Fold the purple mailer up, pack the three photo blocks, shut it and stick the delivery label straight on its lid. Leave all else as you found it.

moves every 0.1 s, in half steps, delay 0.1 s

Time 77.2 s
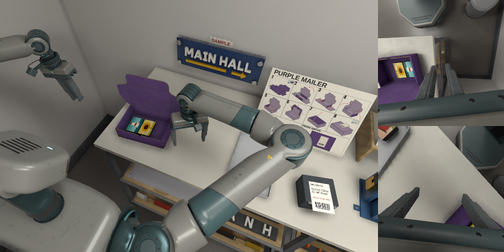C552 R503704386500600501401500487110e569631331 L380681428517598495406518530024e294618389

R643508421498578499500
R643508421498576499500
R641510421498568499500
R641516422498556499500
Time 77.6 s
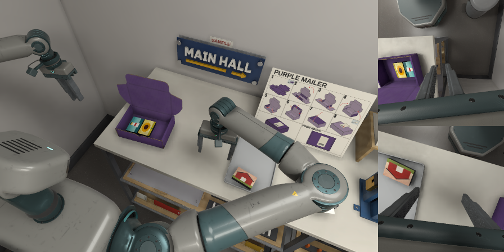C552 R529705372499600501406499535110e581636303 L380681428517598495406518530024e294618389

R632538428498536499500e520538374
R616554436e512540395
R575544459
R534522479
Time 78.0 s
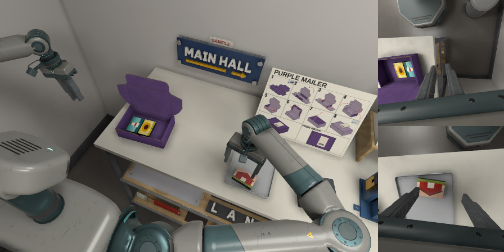C552 R553711358499600500419499559110e585643279 L380681427517598495406518530024e294618390

hold
hold
R498498499501500498500
hold
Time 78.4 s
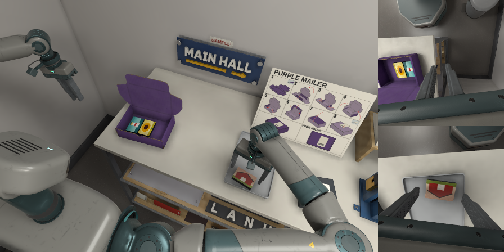C552 R558714356499600500419500559110e585645275 L380681428517598495406518530024e294618390

R498502499
R500522500
R501544503
R501556503
